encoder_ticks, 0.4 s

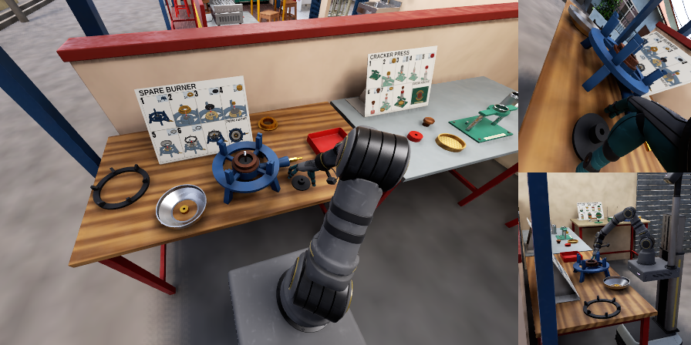R joints 37 26 -1 110 49 54 -120, 423 -150 842, 0 0 -100, 66 75 0, 81, tips 12 -10 103, 18 89 104, 3 90 105. Torso joints 489. Base. Camera 13 138 1457, 62 -17 -77, -27 -96 0
2475,2345,2038,3300,2606,2657,679,81,12,-10,103,18,89,104,3,90,105,489,0,0,2048

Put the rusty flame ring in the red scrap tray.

2469,2302,2030,3293,2586,2694,733,81,12,-10,104,18,89,105,3,90,105,489,0,0,2048
